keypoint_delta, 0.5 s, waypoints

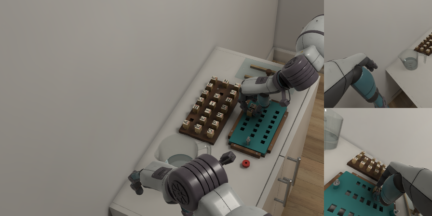R 191 1197 1009, -8 100 3, -85 -8 52, 4, tips 21 40 153, 24 74 155, 9 56 79. L -77 935 527, -1 100 -1, 76 0 -65, 119, tips 22 14 152, 30 -130 154, 6 -130 154. Camera 1242, -7 75 65, 100 9 0

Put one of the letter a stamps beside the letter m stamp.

R500500500504501498496500503t500499500i500501500m500499500 L500500500
